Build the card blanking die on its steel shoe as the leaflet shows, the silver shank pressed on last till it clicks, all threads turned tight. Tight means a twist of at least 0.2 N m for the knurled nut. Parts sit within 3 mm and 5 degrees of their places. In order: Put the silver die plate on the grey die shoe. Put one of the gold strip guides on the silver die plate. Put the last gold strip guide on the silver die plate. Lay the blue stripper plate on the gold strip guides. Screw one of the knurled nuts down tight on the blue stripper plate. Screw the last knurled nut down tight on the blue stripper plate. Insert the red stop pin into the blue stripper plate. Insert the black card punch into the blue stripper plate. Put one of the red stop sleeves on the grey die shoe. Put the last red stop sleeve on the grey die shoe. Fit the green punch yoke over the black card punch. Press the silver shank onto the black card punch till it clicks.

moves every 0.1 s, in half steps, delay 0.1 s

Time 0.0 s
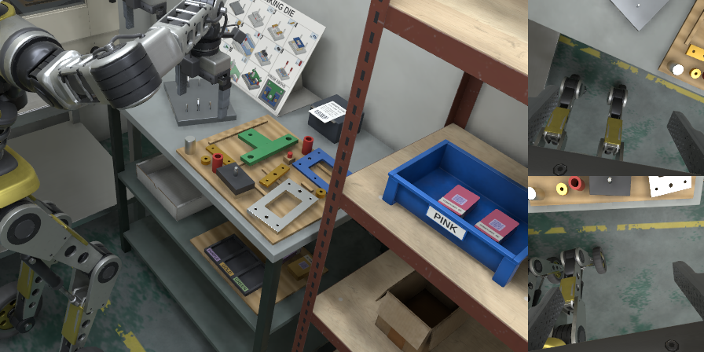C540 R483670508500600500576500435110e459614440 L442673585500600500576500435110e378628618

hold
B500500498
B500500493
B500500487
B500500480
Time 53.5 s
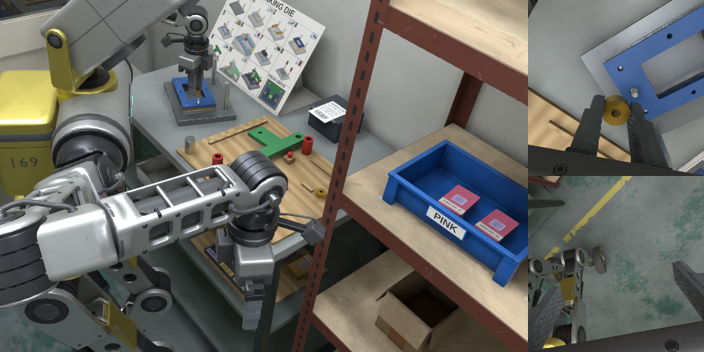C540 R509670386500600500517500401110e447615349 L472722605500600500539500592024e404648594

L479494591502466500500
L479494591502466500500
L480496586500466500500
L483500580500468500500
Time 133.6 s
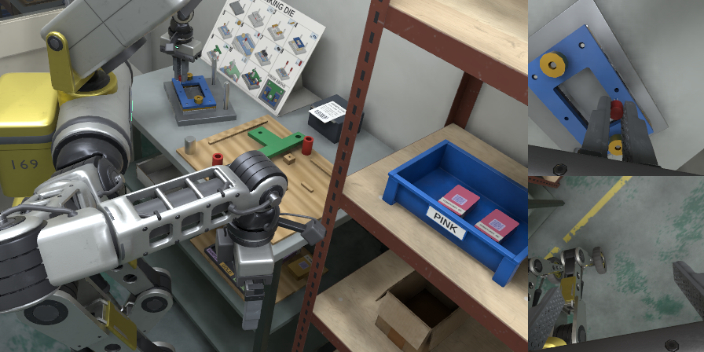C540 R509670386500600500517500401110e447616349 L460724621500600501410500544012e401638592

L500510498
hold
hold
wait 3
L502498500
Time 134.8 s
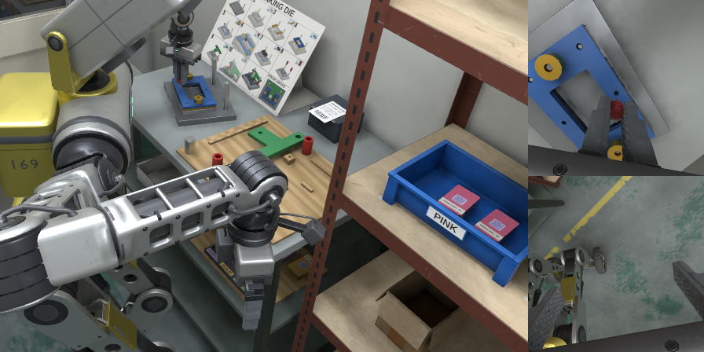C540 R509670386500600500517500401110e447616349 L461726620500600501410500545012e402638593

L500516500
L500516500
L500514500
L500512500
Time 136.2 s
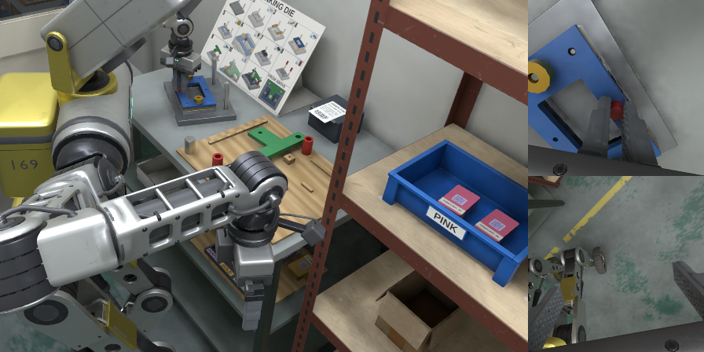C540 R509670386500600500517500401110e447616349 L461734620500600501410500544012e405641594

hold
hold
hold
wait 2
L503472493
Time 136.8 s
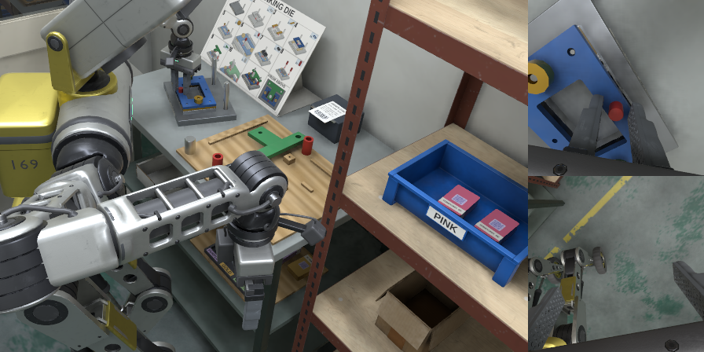C540 R509670386500600500517500401110e447616349 L461734620500600501410500544026e405641594

L509446482500498500500
L522442452500494500500
L537456421498492500500
L547474405498492500500
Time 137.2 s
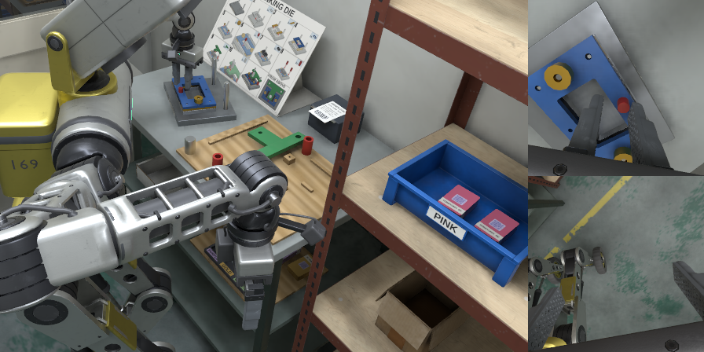C540 R509670386500600500517500401110e447616349 L463725615501600501410500543026e402638593

L548486401500492500500
L548492401500492500500
L548494401498490500500
L550496398498490500500
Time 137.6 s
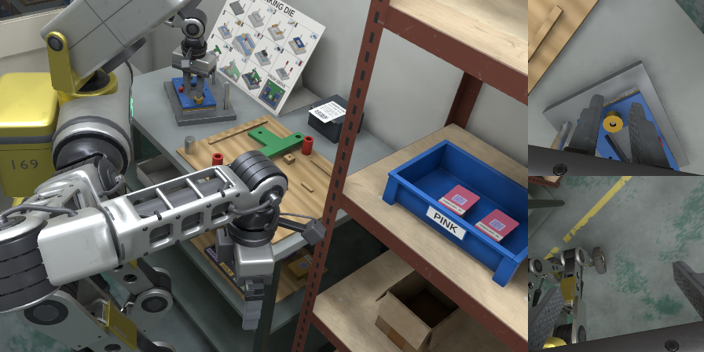C540 R509670386500600500517500401110e447616349 L473721594500600501407500537026e406640594

L550496398500490500503
L548496401500490500500
L548496401498490500500
L550494398498490500500
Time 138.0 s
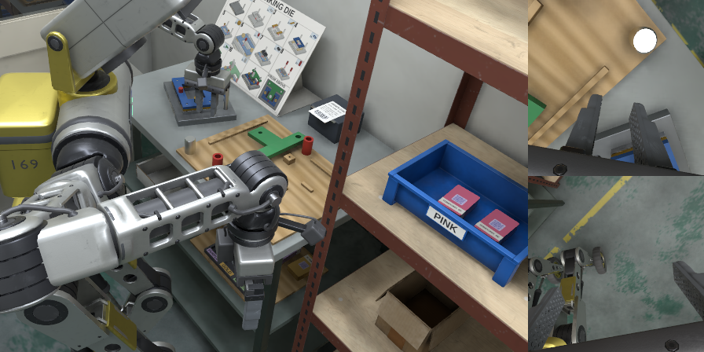C540 R509670386500600500517500401110e447616349 L485720569500600501404499530029e423653599

L550494398500492500500e599558498
L548496401500492500500
L547496403500490500500
L545500405498490500500
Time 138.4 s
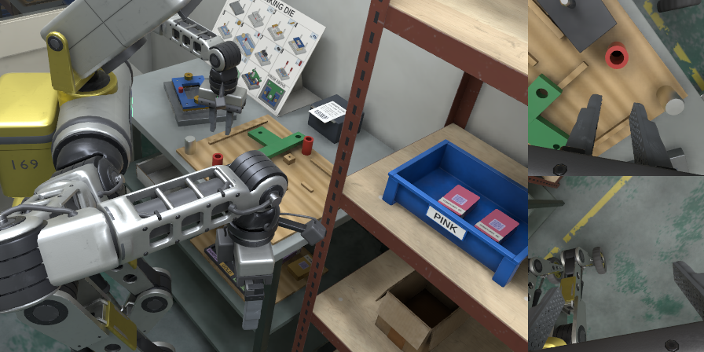C540 R509670386500600500517500401110e447616349 L495719550500600501403499524029e441663597

L542504414498492500500
L533512430500494500500
L524520449500496498500
L512524474
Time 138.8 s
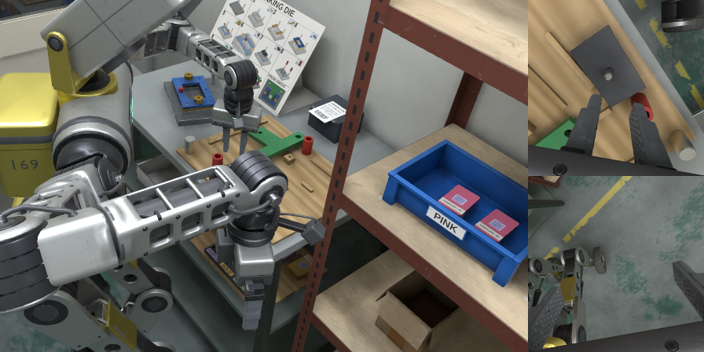C540 R509670386500600500517500401110e447616349 L504720532499600501402499518029e461672589

L505524491
L500516500
L498506500
hold
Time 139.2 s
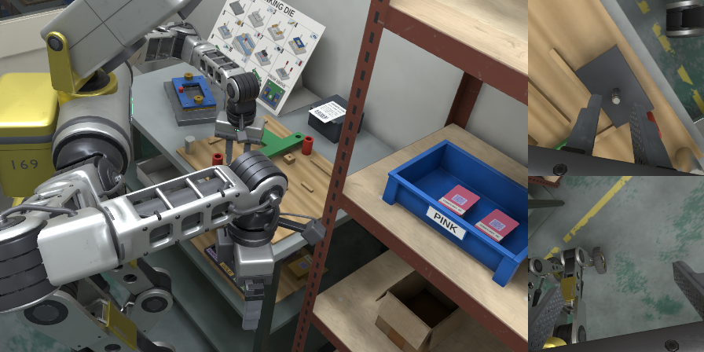C540 R509670386500600500517500401110e447616349 L505724528500600501402500517029e463675587

hold
L502512502
L502526502
L500530500
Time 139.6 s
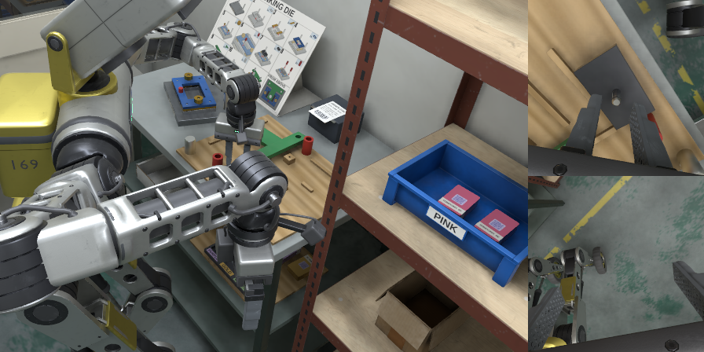C540 R509670386500600500517500401110e447616349 L505726529500600500402500517029e463675587

L498526500
L500524500
L500522500
L500514500
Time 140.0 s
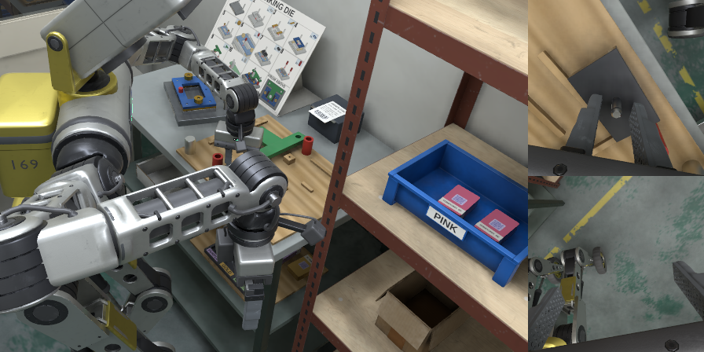C540 R509670386500600500517500401110e447616349 L505732529500600500402500518029e462677586

hold
hold
L500500500500500500471
hold
hold
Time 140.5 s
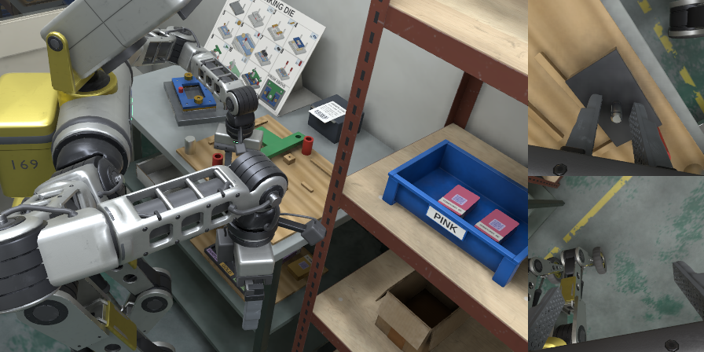C540 R509670386500600500517500401110e447616349 L505733529500600500402500518024e462678586

hold
L500496500
L500478500
L500456500
L504436499
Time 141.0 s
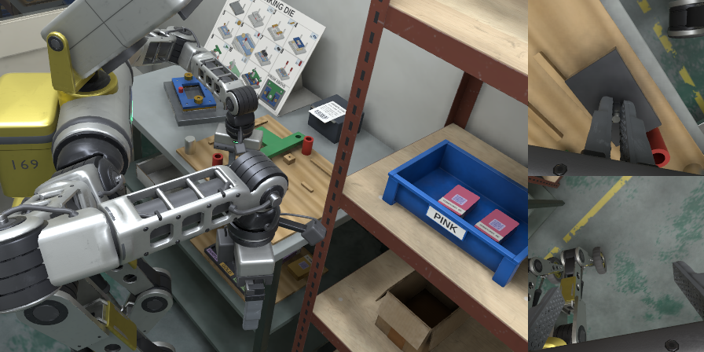C540 R509670386500600500517500401110e447616349 L505733529499600501402499518009e462678586

L502426500
L499428506
L493438519
L480456552500504500500
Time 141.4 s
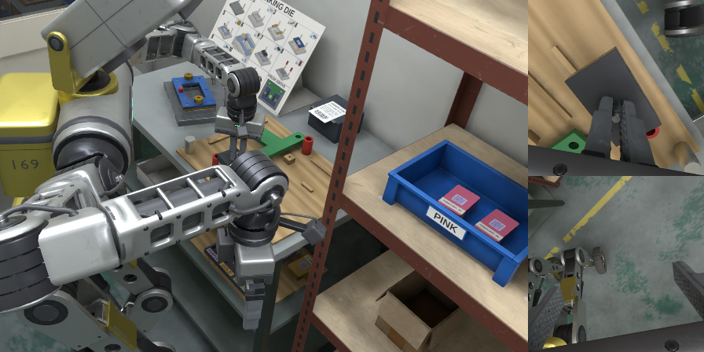C540 R509670386500600500517500401110e447616349 L505720529500600500402500518009e463673587

L469470584500508500500
L462482602502508500500
L460486602502508500500
L462488602502510500500
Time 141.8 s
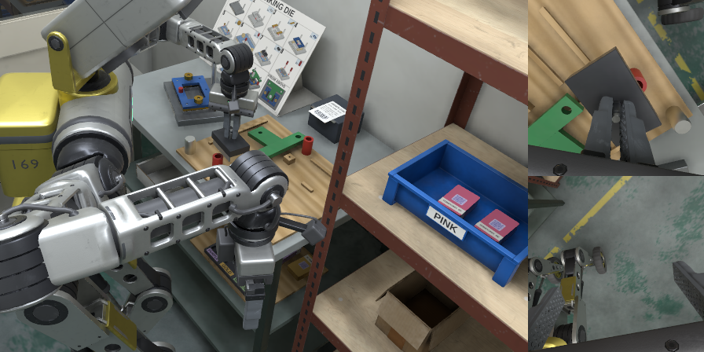C540 R509670386500600500517500401110e447616349 L499714545500600500402500522009e448666595

L461490604500510500500
L461490604502508500500
L461488604502508500500
L462488602502508500500
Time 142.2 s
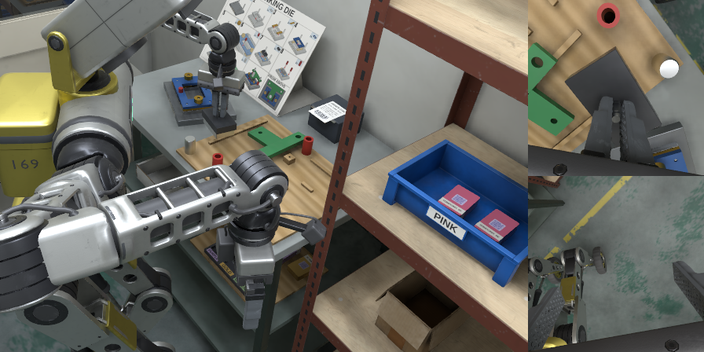C540 R509670386500600500517500401110e447616349 L491714568500600500404500529009e426654599

L463488604502508500500
L460488602502510502500e449470488
L460488602502510502500
L462488602500510500500
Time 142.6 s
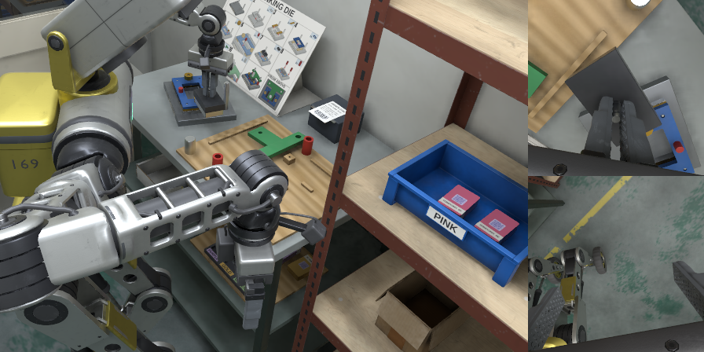C540 R509670386500600500517500401110e447616349 L482714590500600501406500535009e412645597

L462490600500508500500
L465490595502508500500
L466496587502508500500
L473504569502506500500
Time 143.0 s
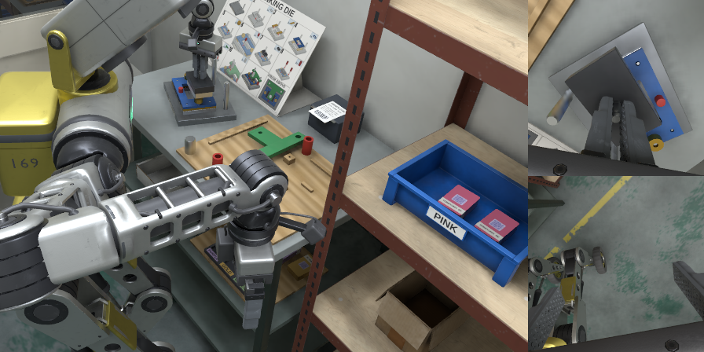C540 R509670386500600500517500401110e447616349 L474714612500600500409500541009e406641595

L480510548502504500500
L490514524
L497512507
L501504496
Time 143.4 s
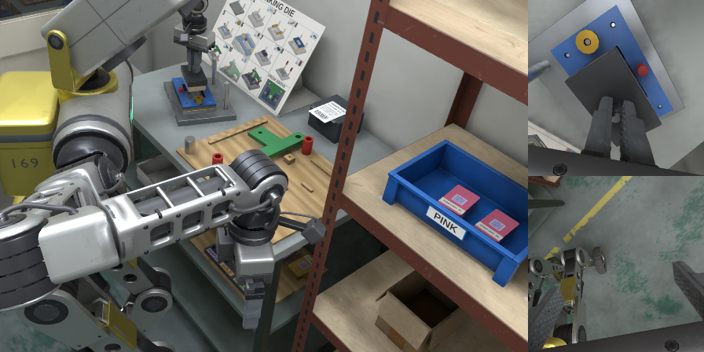C540 R509670386500600500517500401110e447616349 L470718624501600501410500544009e406641595

hold
hold
hold
hold
hold
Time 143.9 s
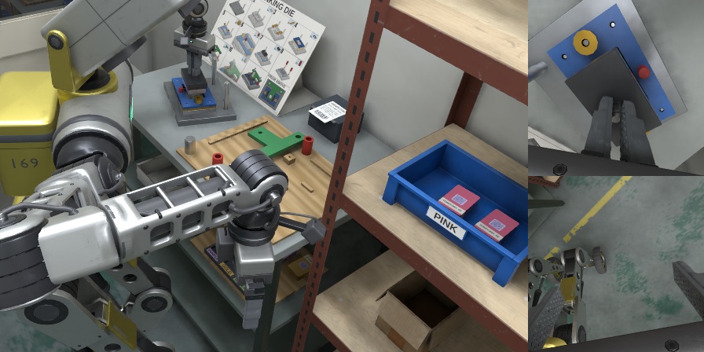C540 R509670386500600500517500401110e447616349 L470720624500600501410500544009e407642595

L500488498
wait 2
L500496498500502500500
L498504498
L498508498
L500504498
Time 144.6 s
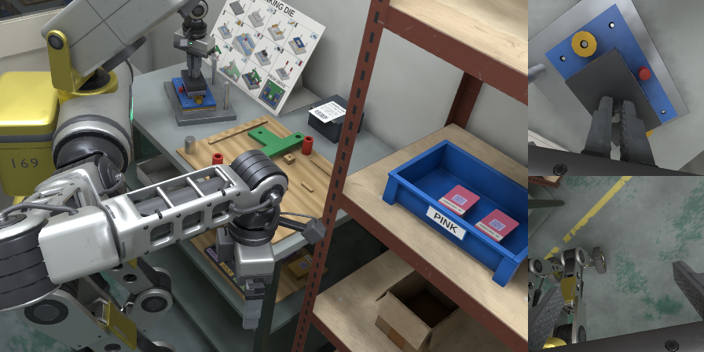C540 R509670386500600500517500401110e447616349 L470722624500600501411500545009e407642595

L500500498
L500500500500500500500
L498504500
L500510498
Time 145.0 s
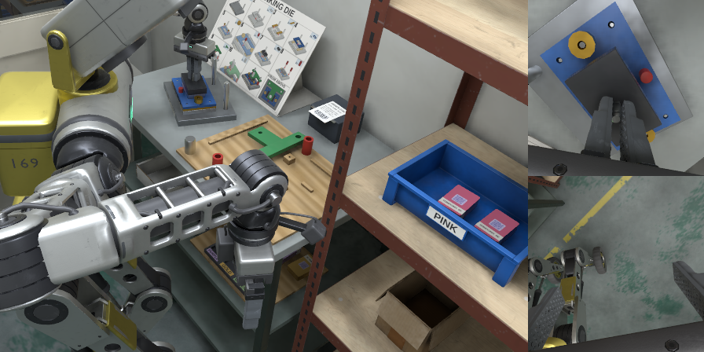C540 R509670386500600500517500401110e447616349 L470725624500600501411500545009e409643596

L500508498
L500504498
hold
hold
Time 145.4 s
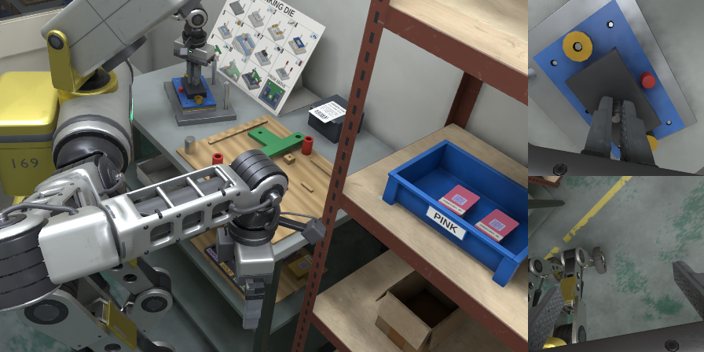C540 R509670386500600500517500401110e447616349 L470728624500600501411500545009e409643596

hold
L500500498500500500513
hold
hold
hold
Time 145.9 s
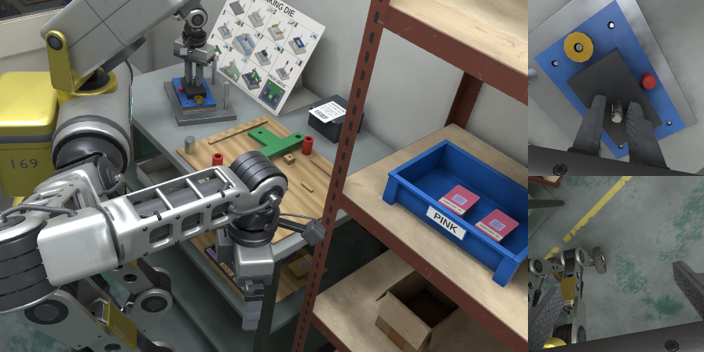C540 R509670386500600500517500401110e447616349 L470728624501600501411500545022e410643596

hold
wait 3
L500502500
L500504500
hold
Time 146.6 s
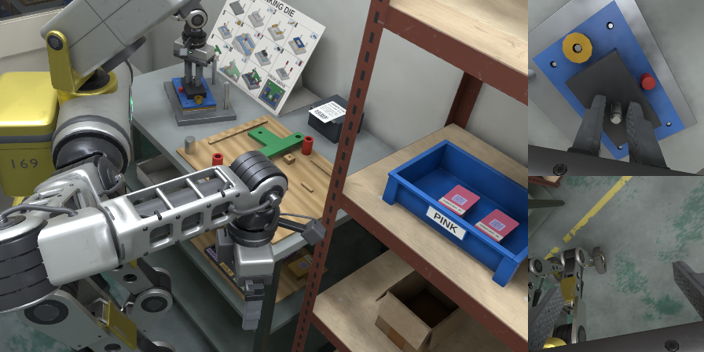C540 R509670386500600500517500401110e447616349 L470728624500600501411500545022e410644596

hold
hold
L500470500
L503444493500500500503
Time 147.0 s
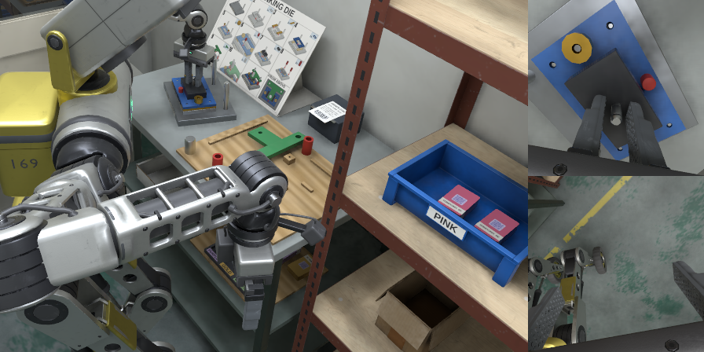C540 R509670386500600500517500401110e447616349 L470728623500600501411500545022e410644596

L511450458
L523472419500500500505
L528488402
L528498398498498502504e505514503
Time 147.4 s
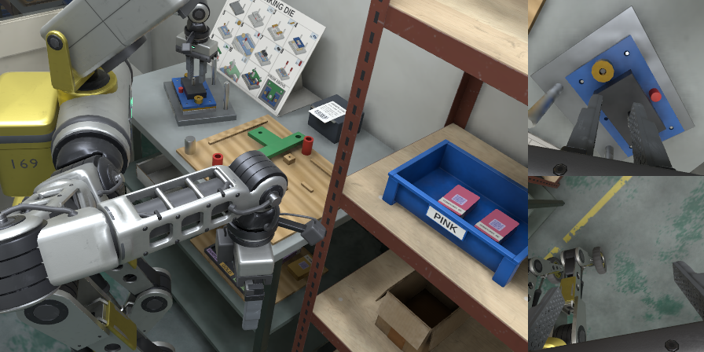C540 R509670386500600500517500401110e447616349 L473719612501600501411500545029e407641595

L529504396e517518507
L532506397498500500503e528518510
L530506398e532520511
L530504398500500498503e540530511
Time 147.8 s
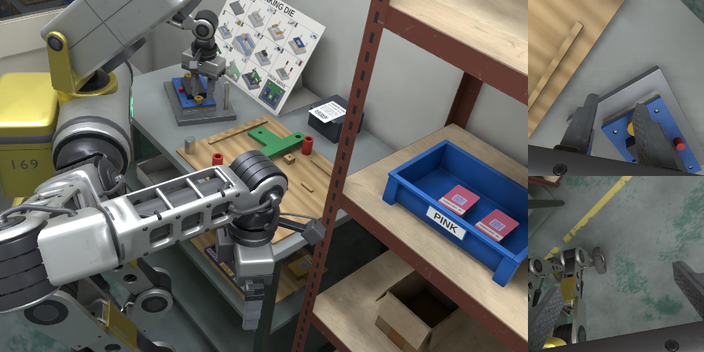C540 R509670386500600500517500401110e447616349 L480720587500600501411499545036e412645597

L528504398500498500500
L530504398500498500503
L530506400
L528508402498500500503
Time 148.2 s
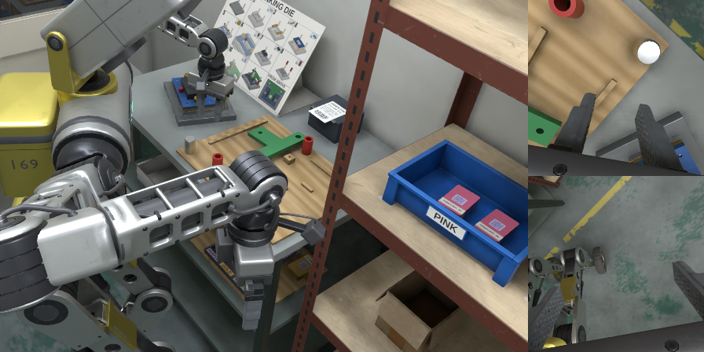C540 R509670386500600500517500401110e447616349 L486721567500600501410499544042e421651598

L527510406
L524512415
L519518432500498500500
L512524453
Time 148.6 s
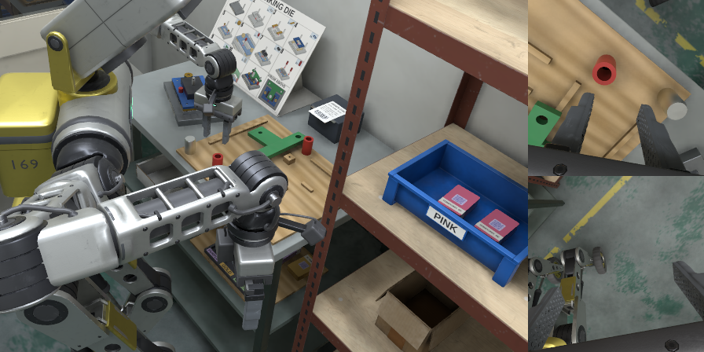C540 R509670386500600500517500401110e447616349 L491723548500600501410500544045e438662598

L506526477
L501524494
L500514500
hold
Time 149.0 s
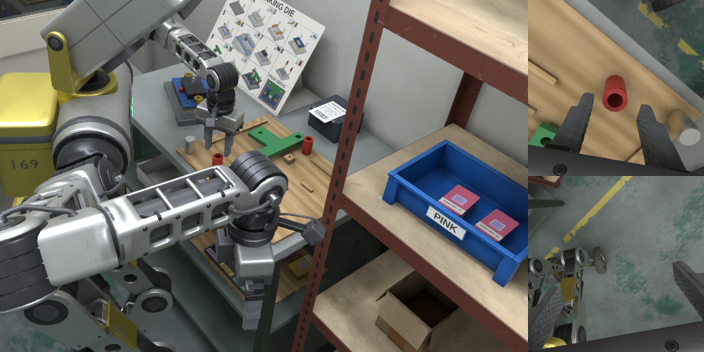C540 R509670386500600500517500401110e447616349 L493728543500600501410499543045e444668596

hold
L502512502
L502526502
L500528502
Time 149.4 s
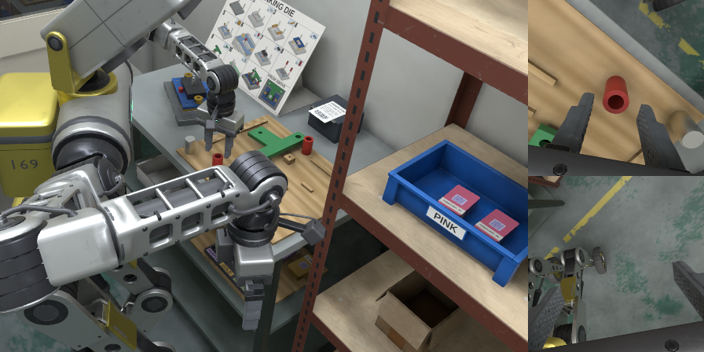C540 R509670386500600500517500401110e447616349 L493730543500600501410499543045e444668596

L500524500
L500522500
L500520500
L500512500
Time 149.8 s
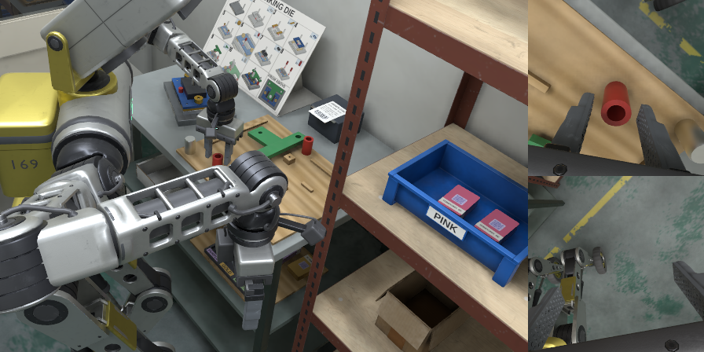C540 R509670386500600500517500401110e447616349 L493735544500600501410499543045e444670595

hold
hold
hold
L500500500500500500460
L500500500500500500460
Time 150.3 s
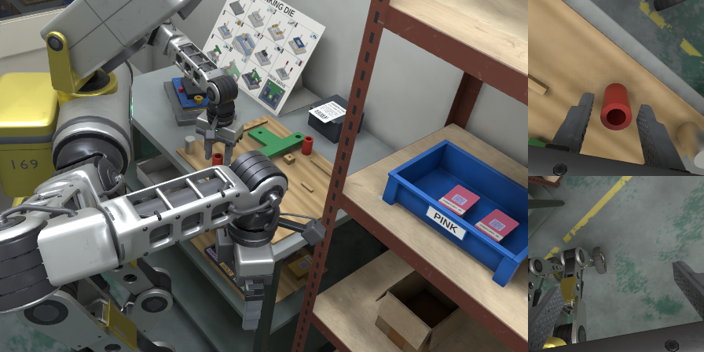C540 R509670386500600500517500401110e447616349 L493736544500600501410499543027e444670595

L500500500500500500473
hold
L500486500
L500462500
L501434506500498500500
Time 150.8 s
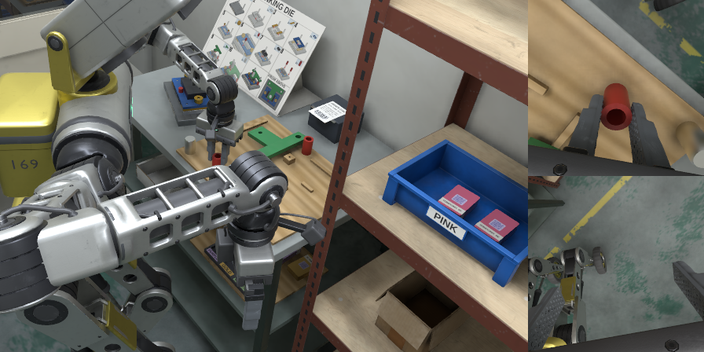C540 R509670386500600500517500401110e447616349 L493736544500600501410499543027e444670595

L502410514500496500500
L503402528500490500500
L502406546500484500500
L501422567500480500500
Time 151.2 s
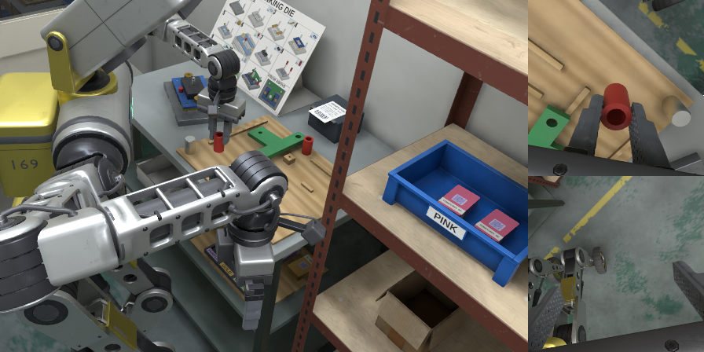C540 R509670386500600500517500401110e447616349 L493715548500600501408500538027e440661598

L502442585500474500500
L504462597500468500500
L505480605500466500500
L504488607502466502500
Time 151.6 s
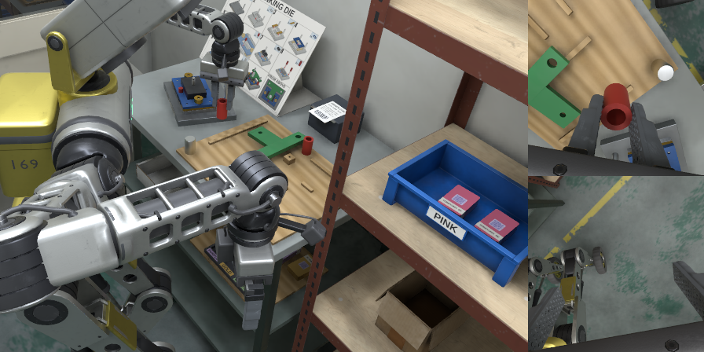C540 R509670386500600500517500401110e447616349 L494705564500600500402500521027e431655599

L502492607502466502500
L504492607502468500500
L504492607502468500500
L503494603502468500500
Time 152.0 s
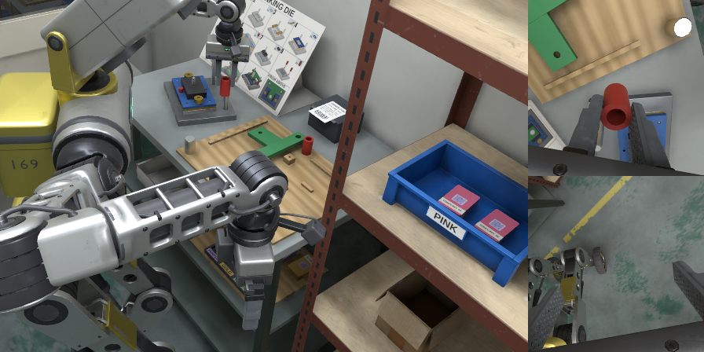C540 R509670386500600500517500401110e447616349 L494703588499600500400499496027e424652599

L504498597502468500500
L503504581502474500500
L502514560502480500500
L500520538502488500500
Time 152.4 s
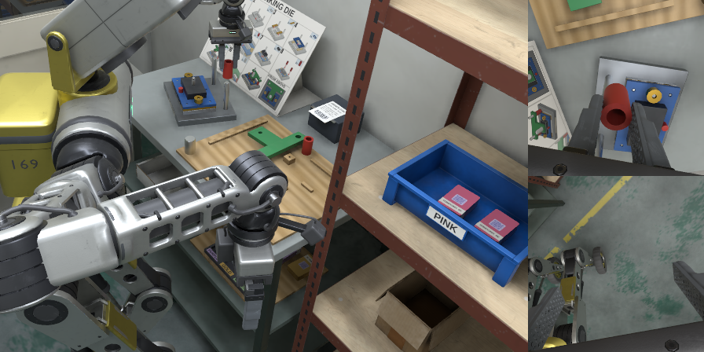C540 R509670386500600500517500401110e447616349 L495702608499600500404499474027e424652599

L501524516
L500520502
L500508500500500500500
L500500500
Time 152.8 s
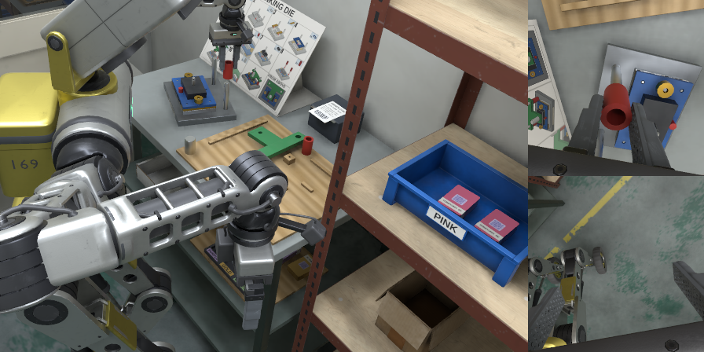C540 R509670386500600500517500401110e447616349 L495707613499600501405499468027e425653599

hold
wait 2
L500508498
L500516498
L500518500
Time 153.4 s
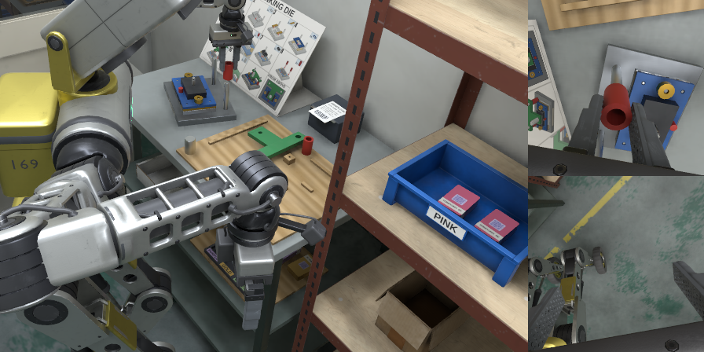C540 R509670386500600500517500401110e447616349 L495708613499600501405499468027e425653599

L500514500
L500512500
L500514500
L500520500
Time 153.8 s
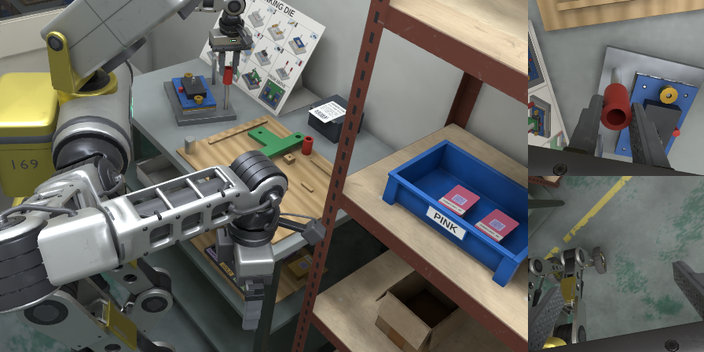C540 R509670386500600500517500401110e447616349 L495711613499600501405499468027e425653599

L500526500
L500534500
L500540500
L500548500
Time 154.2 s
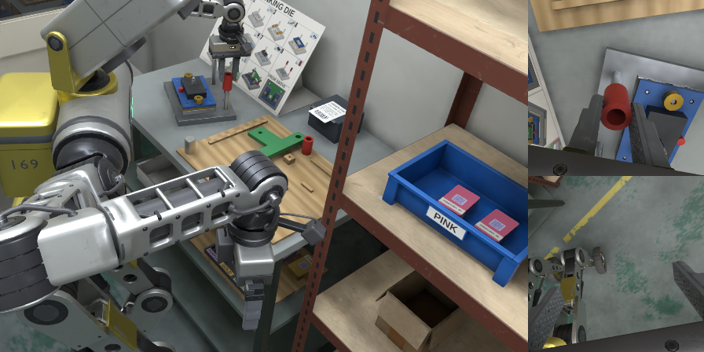C540 R509670386500600500517500401110e447616349 L495718613499600501405499468027e426654599

L500554500
L500554500
L500550500
L500536500
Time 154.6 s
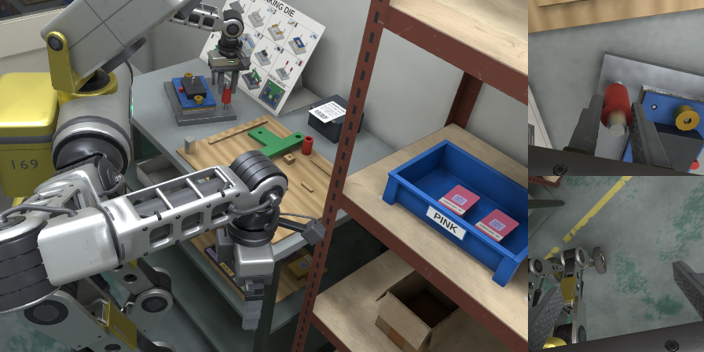C540 R509670386500600500517500401110e447616349 L495729613499600501405499468027e427656599

L500522500
hold
L500504500
hold
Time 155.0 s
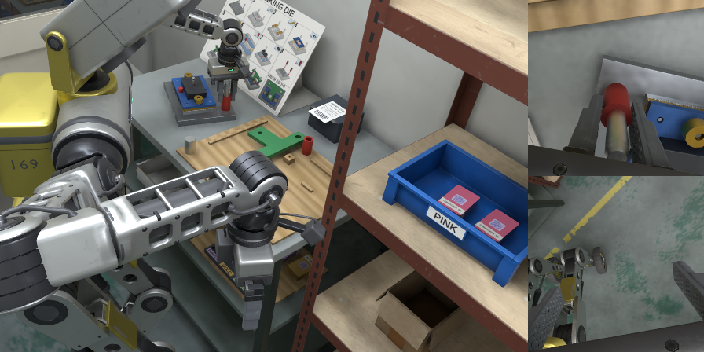C540 R509670386500600500517500401110e447616349 L495734613499600501405500468027e428658599

hold
L500504500500500500513
hold
hold
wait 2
